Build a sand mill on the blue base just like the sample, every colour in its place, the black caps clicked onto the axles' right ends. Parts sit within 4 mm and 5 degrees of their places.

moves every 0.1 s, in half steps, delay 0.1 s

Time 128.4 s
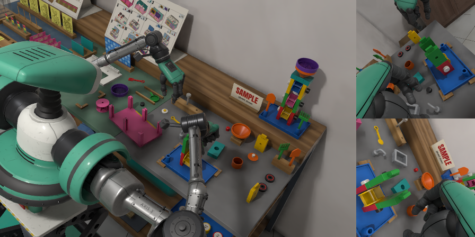C543 R544719458525597493526500597014t515526624i515568626m506543574r491540566l479539559e523685354 L514712514502600497424504565041t514489627i522414628m505453606r490460566l478461560e425706532

Lt501523496i494481495m501505472
Lm501501487
Lm501501494
Li499499500m500499495
Lm500499497
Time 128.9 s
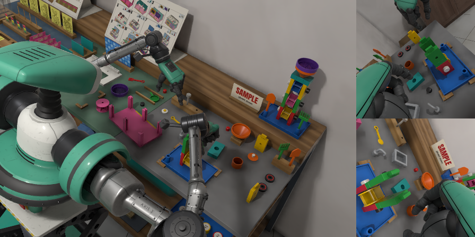C543 R545719458525597493526500597014t515526624i515568626m506543574r491540566l479539559e523685354 L514712513502600497424504565071t515512623i516395623m506457577r490460566l478461560e425706532

L502502508503498498500t500490501i500512502
L514508527513492494500t500484502i500518502
L526516550524484490500t500484501i500515501
L538518571536478485500t500487500i500512500
L543520584544474480500t500488500i500512500
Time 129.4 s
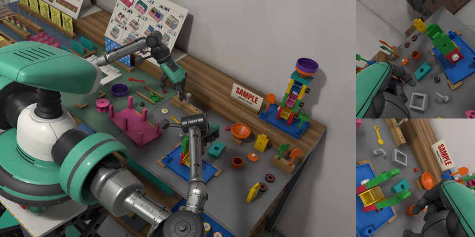C543 R545719458525597493526500597014t515526624i515568626m506543574r491540566l479539559e523685354 L518715521507599509420500559047t516496625i515412625m506456574r490460566l478461560e425706533

L547520589548470478500t500488500i500512500
L546524587549470477500t500489500i500510500
L546530584550470479500t500492500i500505500
L545540583550470479500t500501500i500503500
L544552576550470479500t500495499i500510498m500500498r500500499l501500499
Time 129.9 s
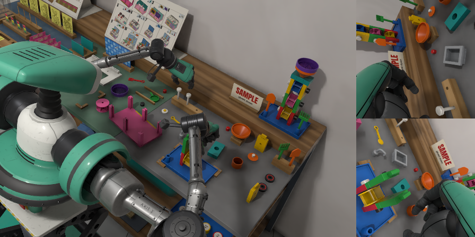C543 R544719458525597493526500597014t515526624i515568626m506543574r491540566l479539559e523685354 L530721544515585551407495535023t515480624i515427625m506456574r490460566l478461560e423706534

L537560564544474480500t500498500i500501500m500501500r500500501l501500500
L526558543533482485500t500493499i500505499m500500499r500500499l500500499
L514544524522490489500t500500501i500496501m500500501r500500501l500500501
L505522509t500501500
hold
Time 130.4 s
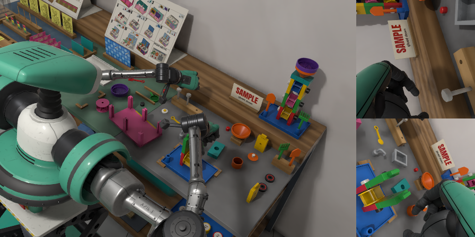C543 R545719458525597493526500597014t515526624i515568626m506543574r491540566l479539559e523685354 L537733558513565575402500518018t515477624i515430625m506457574r490460566l479461560e425712531

L500500500502500499500
Ll500500499
hold
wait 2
L498498501
hold
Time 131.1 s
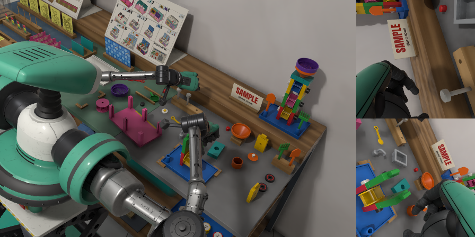C543 R545719458525597493526500597014t515526624i515568626m506543574r491540566l479539559e523685354 L537733558514564576402500518020t515478624i516428626m506457574r490460566l478461559e425713531

hold
L498500501
hold
hold
L502514499
L502534499
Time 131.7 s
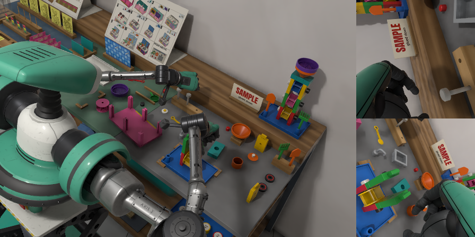C543 R545719458525597493526500597014t515526624i515568626m506543574r491540566l479539559e523685354 L537733558514564576402500518020t515478624i516428626m506457574r490460566l478461559e424713531

L502548499
L502548499e500514496
L501540497
L499530498
L497518499
